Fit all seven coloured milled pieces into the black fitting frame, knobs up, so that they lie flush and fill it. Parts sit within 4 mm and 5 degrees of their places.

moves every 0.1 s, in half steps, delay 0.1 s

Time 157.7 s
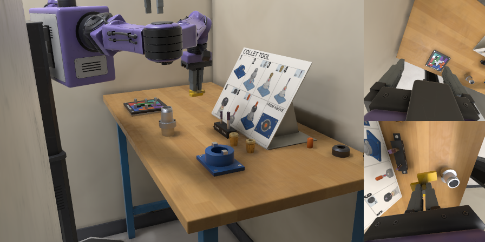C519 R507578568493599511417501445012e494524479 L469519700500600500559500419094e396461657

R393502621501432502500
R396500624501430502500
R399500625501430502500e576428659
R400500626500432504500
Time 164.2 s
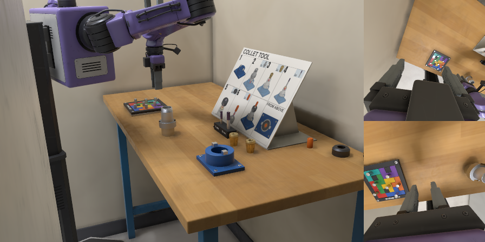C519 R475586607500600500534500406032e515508537 L469519700500600500559500419094e396461657

hold
hold
hold
hold
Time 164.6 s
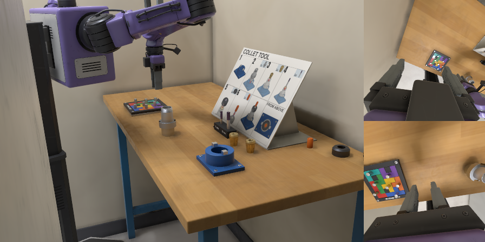C519 R475586607500600500534500406032e515508537 L469519700500600500559500419094e396461657

done
